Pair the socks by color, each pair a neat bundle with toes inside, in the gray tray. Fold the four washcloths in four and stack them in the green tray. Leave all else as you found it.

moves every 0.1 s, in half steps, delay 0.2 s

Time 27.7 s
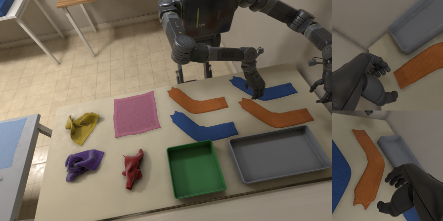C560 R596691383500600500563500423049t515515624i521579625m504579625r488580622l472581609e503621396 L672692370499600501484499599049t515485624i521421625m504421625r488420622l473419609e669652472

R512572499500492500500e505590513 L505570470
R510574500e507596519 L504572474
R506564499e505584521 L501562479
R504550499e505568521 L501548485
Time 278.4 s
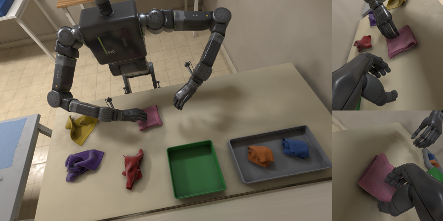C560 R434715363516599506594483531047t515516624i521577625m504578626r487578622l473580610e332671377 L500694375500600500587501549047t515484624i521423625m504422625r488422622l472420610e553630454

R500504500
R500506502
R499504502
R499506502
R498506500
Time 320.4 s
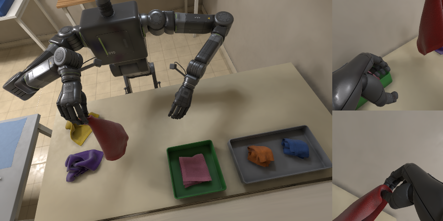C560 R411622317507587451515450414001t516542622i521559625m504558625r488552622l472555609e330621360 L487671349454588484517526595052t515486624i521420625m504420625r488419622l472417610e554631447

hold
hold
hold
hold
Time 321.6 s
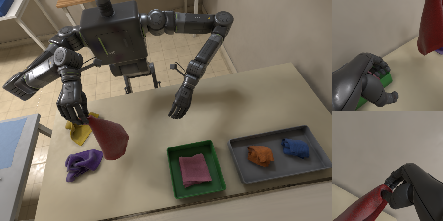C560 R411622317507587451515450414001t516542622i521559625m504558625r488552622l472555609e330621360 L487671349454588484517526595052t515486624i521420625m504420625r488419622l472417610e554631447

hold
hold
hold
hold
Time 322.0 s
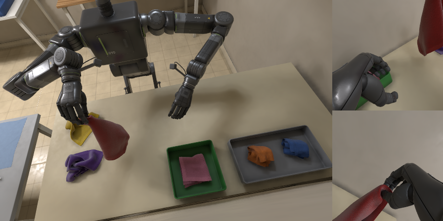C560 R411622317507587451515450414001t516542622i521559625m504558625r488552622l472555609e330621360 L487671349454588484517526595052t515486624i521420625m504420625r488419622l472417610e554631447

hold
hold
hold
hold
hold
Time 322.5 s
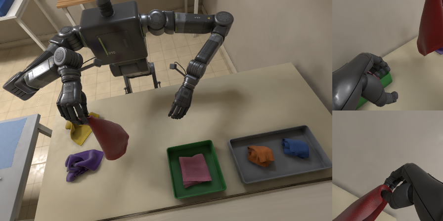C560 R411622317507587451515450414001t516542622i521559625m504558625r488552622l472555609e330621360 L487671349454588484517526595052t515486624i521420625m504420625r488419622l472417610e554631447

hold
hold
hold
hold
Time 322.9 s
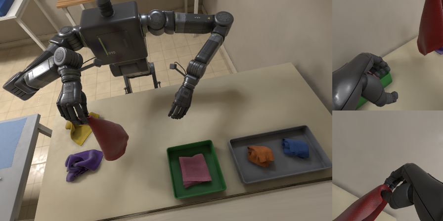C560 R411622317507587451515450414001t516542622i521559625m504558625r488552622l472555609e330621360 L487671349454588484517526595052t515486624i521420625m504420625r488419622l472417610e554631447

hold
hold
hold
hold
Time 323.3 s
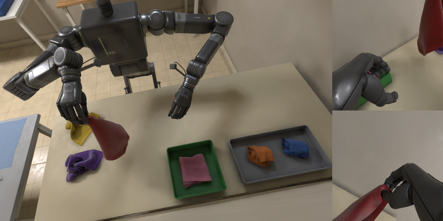C560 R411622317507587451515450414001t516542622i521559625m504558625r488552622l472555609e330621360 L487671349454588484517526595052t515486624i521420625m504420625r488419622l472417610e554631447

hold
R500498500500504498500 L484496500500496502500t500498500i500501500r500503500l500502500
R500498498500508498500 L467494500501492506500t501492500i500504500m500502500
R501498498500512500500 L453492501502488508500t500498500i500502500r500502500l500501500
R501498498500514500500 L445492501502486510500t500494500i500503500m500502500l500501500
R503498497500516500500 L436490499500484510500t500502500i501500500
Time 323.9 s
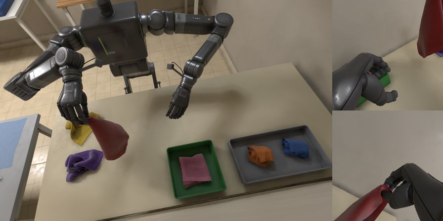C560 R412622316506587450511450414001t516542622i521559625m504558625r488552622l472555609e331621359 L484670349453586483513526596046t515482624i521422625m504421625r488422622l472419610e554631445

R503498495500518500500 L428490499501482512500i500499500
R503498495500520500500 L424488500501480514500i500499500
R503498495498520499500 L421488499501478514500e475552440
R503498495498522499500 L418488500501478514500t500501500
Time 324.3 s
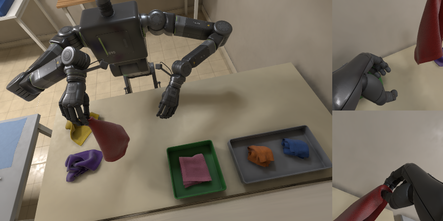C560 R413622315500587450501450413001t515542622i521559625m504558625r488552622l472555609e336619357 L471669349448583479501525597046t515483624i521422625m504422625r488422622l472420610e552637439

R503498495500522500500l500499500 L416486500501478514500
R503498495500522500500 L418488500502478516500
R505496495500520500500e533484494 L419488499501478514500
R505498497500520500500e524460498 L422488501501480514500
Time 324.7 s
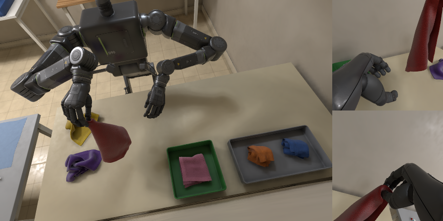C560 R413622314493587450488450414001t515542622i521559625m504558625r488552622l472555609e343618355 L454666348444578472484523596047t515484624i521422625m504422625r488422622l472420610e546649426

R503498497500518500500e516440504 L428488501501482512500
R501496498500516500500e514438507 L436490501501482512500
R501498498500514500500e514448507 L441492502502484510500e432536443
R500500498500512500500e512466505 L453496503502488508500
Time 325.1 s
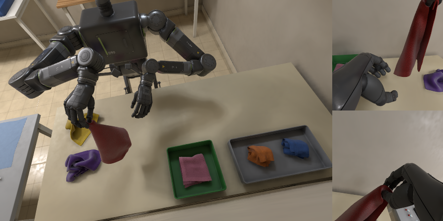C560 R414622313487586451477450417001t515542622i521559625m504558625r488552622l472554609e349611355 L440664348441572464468520593047t515484624i521422625m504422625r488422622l472420610e532662411

R500496500500510498500e512470505 L465494500501492504500
R500496502 L480498503500494502500
R500496502
L499498502
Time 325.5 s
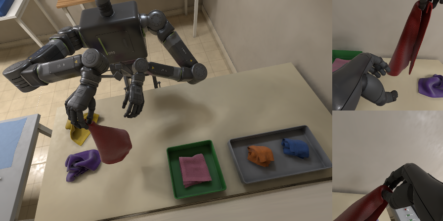C560 R414622312483586453470450419001t515542622i521559625m504558625r488552622l472554609e351603356 L431663347441570460460517590047t515484624i521422625m504422625r488422622l472420610e520668402

hold
hold
hold
hold
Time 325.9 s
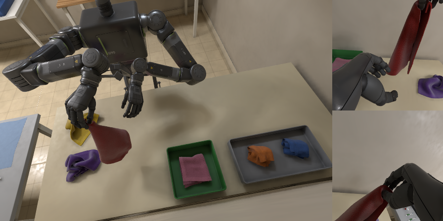C560 R415622312483587453470450419001t515542622i521559625m504558625r488552622l472554609e352602356 L431663347441570460459517590047t515484624i521422625m504422625r488422622l472420610e519669401

hold
hold
hold
hold
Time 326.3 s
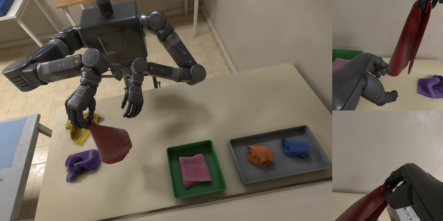C560 R415622312483587453470450419001t515542622i521559625m504558625r488552622l472554609e352602356 L431663347441570460459517590047t515484624i521422625m504422625r488422622l472420610e519669401

hold
hold
hold
hold
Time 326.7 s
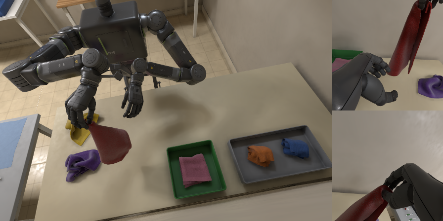C560 R415622312483587453470450419001t515542622i521559625m504558625r488552622l472554609e352602356 L431663347441570460459517590047t515484624i521422625m504422625r488422622l472420610e519669401

hold
hold
hold
hold
hold
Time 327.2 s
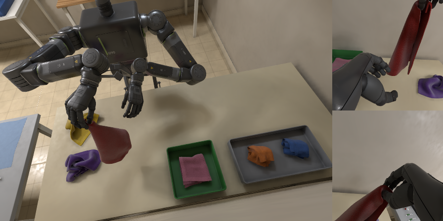C560 R415622312483587453470450419001t515542622i521559625m504558625r488552622l472554609e352602356 L431663347441570460459517590047t515484624i521422625m504422625r488422622l472420610e519669401

hold
hold
hold
hold
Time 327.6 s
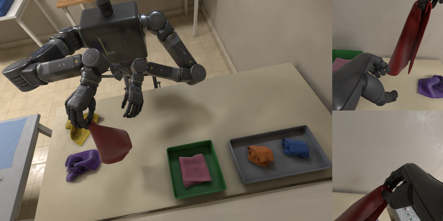C560 R415622312483587453470450419001t515542622i521559625m504558625r488552622l472554609e352602356 L431663347441570460459517590047t515484624i521422625m504422625r488422622l472420610e519669401

hold
hold
hold
hold
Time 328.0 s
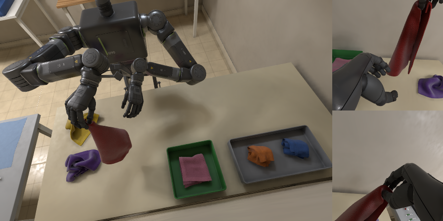C560 R415622312483587453470450419001t515542622i521559625m504558625r488552622l472554609e352602356 L431663347441570460459517590047t515484624i521422625m504422625r488422622l472420610e519669401

L496496501497504497500t500499500i500501500m500501500r500501500
L494496501494508491500t500497500r500504500l501504500
L494496500493512487500t501487498i500507499m500503499
L494496500491512488500t500499500i500501500m500501500
L494494500490514486500t501490498i500506499m500504499
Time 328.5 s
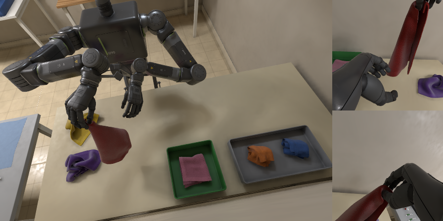C560 R415622312483587453470450419001t515542622i521559625m504558625r488552622l472554609e352602356 L430663347441571460462520590046t515483624i521423625m504423625r488423622l472421610e519668401

L492494500490514484500t499504501i500500501m500502501
L492494500489516482500
L490494500487518481500
L490494500487518481500i500499500
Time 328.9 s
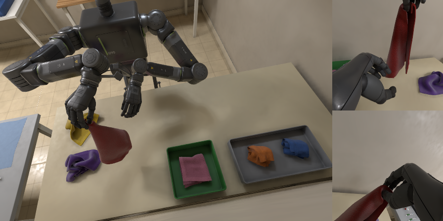C560 R415622312483587453470450419001t515542622i521559625m504558625r488552622l472554609e352602356 L429662347445574461473529592033t516475623i521428625m504426625r488425622l473424610e521666400

L489494499486520479500t500501500
L489494499486520479500
L489494499484522477500
L488494501484522477500
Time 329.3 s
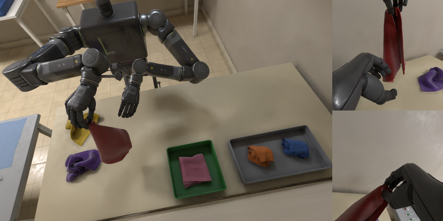C560 R415622312483587453470450419001t515542622i521559625m504558625r488552622l472554609e352602356 L427662347451578461489539591039t515480624i521426626m504426626r488425622l473424610e522662399

L487494499484522475500e512468489
L487494499484522475500
L489494499484524475500
L487496499484524475500
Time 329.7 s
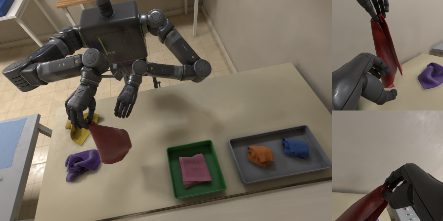C560 R415622312483587453470450419001t515542622i521559625m504558625r488552622l472554609e352602356 L426661346458581459510549587040t515481624i521426626m504426626r488425622l473424610e524657397

L487494499483524473500
L487494499483524473500
L487494499483524473500
L487496499483524473500
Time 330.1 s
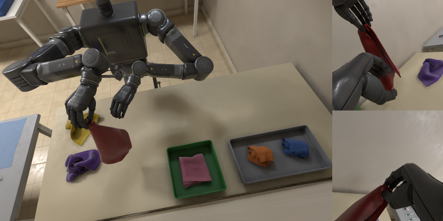C560 R415622312483587453470450419001t515542622i521559625m504558625r488552622l472554609e352602356 L424661345464583456530554578040t515481624i521426626m504426626r488425622l473424610e526651395

L487496499483524473500
L487496499484524475500
L487498499484524475500t500499500i500501500r500501500l500501500
L487498499484524475500
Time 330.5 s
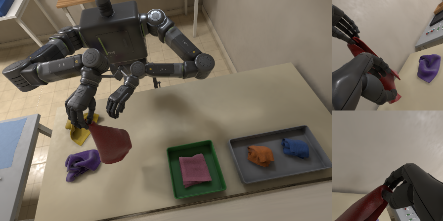C560 R415622312483587453470450419001t515542622i521559625m504558625r488552622l472554609e352602356 L422660344473583451556555563040t515481624i521426626m504426626r488425622l473424610e526644392

L487498497486522477500e499460486
L489498497486520479500e495462487
L488500495487518481500e493466487
L486500493487518481500
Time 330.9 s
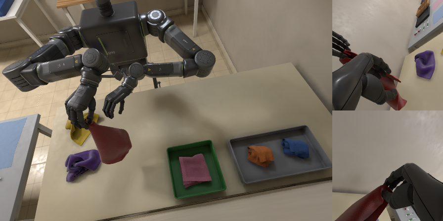C560 R415622312483587453470450419001t515542622i521559625m504558625r488552622l472554609e352602356 L420660343479582446574549546039t515480624i521427626m504426626r488426622l473424610e526637390

L485500491486520479500
L487500491486522477500
L487502489484522475500
L487502489484522475500
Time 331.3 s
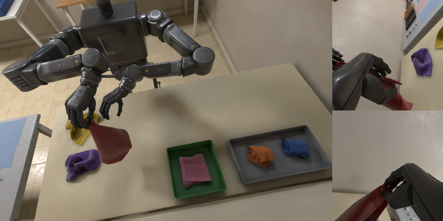C560 R415622312483587453470450419001t515542622i521559625m504558625r488552622l472554609e352602356 L417660341483579441585542532039t515480624i521427626m504426626r488426622l473424610e524631387

L486502487484522477500
L487502489486522477500
L488502486486522477500
L489502488486520477500
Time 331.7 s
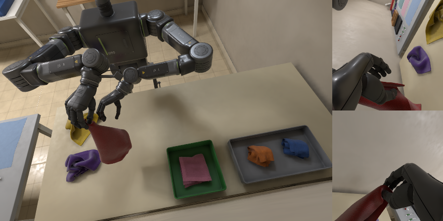C560 R415622312483587453470450419001t515542622i521559625m504558625r488552622l472554609e352602356 L415661338487575435595529514039t515480624i521427626m504426626r488426622l473424610e521623384

L489502488486520479500
L489502488487518481500
L489502490487518483500
L492502492490516484500
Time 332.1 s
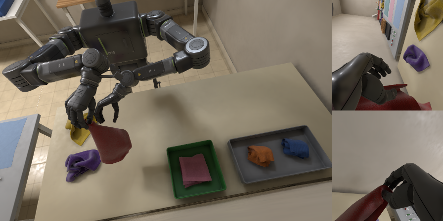C560 R415622312483587453470450419001t515542622i521559625m504558625r488552622l472554609e352602356 L413662335488570430599514497039t515480624i521427626m504426626r488426622l473424610e517614382

L492500494490514484500
L494500493493510487500
L495500495494508491500
L498498499497504495500
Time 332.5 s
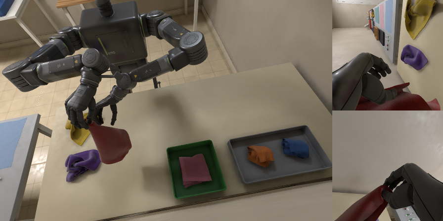C560 R415622312483587453470450419001t515542622i521559625m504558625r488552622l472554609e352602356 L411662333488566426599502485039t515480624i521427626m504426626r488426622l473424610e513606381

hold
hold
hold
hold
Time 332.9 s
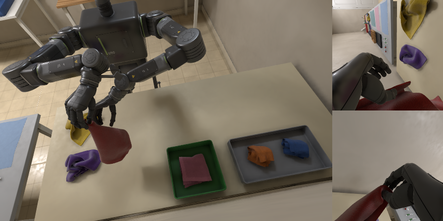C560 R414622312483587453470450419001t515542622i521559625m504558625r488552622l472554609e352602356 L410662332488564424598497482039t515480624i521427626m504426626r488426622l473424610e511603380

hold
hold
L499498504
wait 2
L500498502
hold
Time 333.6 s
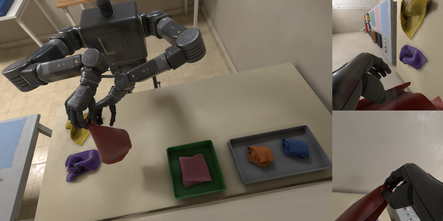C560 R414622312483587453470450419001t515542622i521559625m504558625r488552622l472554609e352602356 L410662332488564424598497482039t515480624i521427626m504426626r488426622l473424610e511603380

L500502498
L498508490
L496514483
L494518477
L493522471
L490524469498502500500
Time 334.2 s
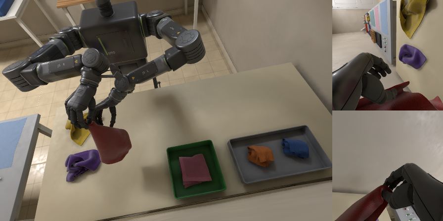C560 R415622312483587453470450419001t515542622i521559625m504558625r488552622l472554609e352602356 L410664330488564424598497482039t515480624i521427626m504426626r488426622l473424610e510605380

L492524469
L493524471
L494520477
L495516481
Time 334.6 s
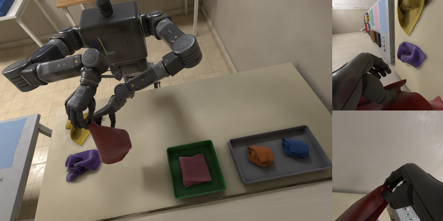C560 R414622312483587453470450419001t515542622i521559625m504558625r488552622l472554609e352602356 L409669323488564424598497481039t515480624i521427626m504426626r488426622l473424610e507608377

L497508488
L497504497
hold
hold
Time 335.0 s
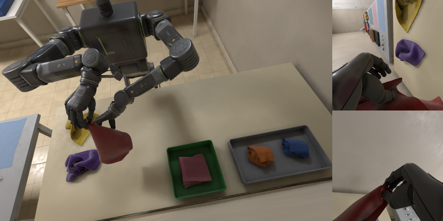C560 R414622312483587453470450419001t515542622i521559625m504558625r488552622l472554609e352602356 L407673319488564424598497481039t515480624i521427626m504426626r488426622l473424610e504610376

hold
hold
hold
hold
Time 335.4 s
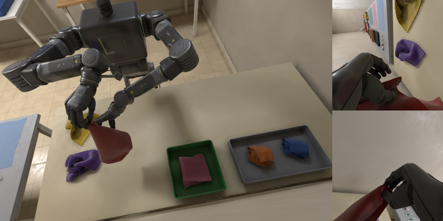C560 R414622312483587453470450419001t515542622i521559625m504558625r488552622l472554609e352602356 L407673319488564424598497481039t515480624i521427626m504426626r488426622l473424610e504610376

hold
hold
hold
hold
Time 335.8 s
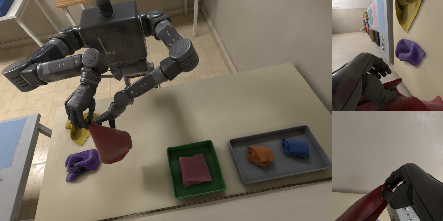C560 R414622312483587453470450419001t515542622i521559625m504558625r488552622l472554609e352602356 L407673319488564424598497481039t515480624i521427626m504426626r488426622l473424610e504610376

hold
hold
hold
Lt500495500i500506500m500506500r500505500l500503500
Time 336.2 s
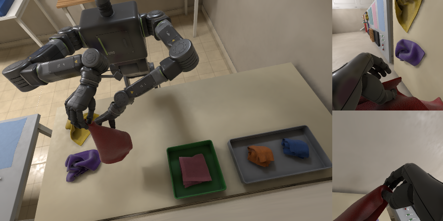C560 R414622312483587453470450419001t515542622i521559625m504558625r488552622l472554609e352602356 L407673319488564424598497481039t515480624i521427626m504426626r488426622l473424610e504610376

hold
Lt500495500i500506500m500506500r500505500l500504500
Lt500495500i500506500m500506500r500505500l500504500
Lt500496500i500506500m500506500r500505500l500504500
